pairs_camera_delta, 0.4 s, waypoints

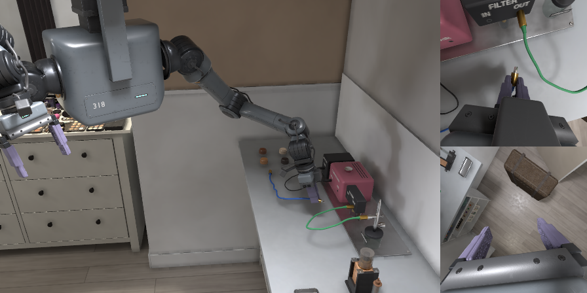R -392 31 883, 29 89 35, -64 45 -62, 94. L 355 193 1486, 34 89 32, -37 44 -82, 13. Base. Camera 962, -3 -89 -46

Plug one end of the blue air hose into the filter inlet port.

R: position x=+0 y=+0 z=+0 | L: position x=+54 y=-6 z=+11 rotation rx=-0.4 ry=-15.4 rz=-8.1 grip=-12 | base forward=+0 left=+0 turn_left=+0.0
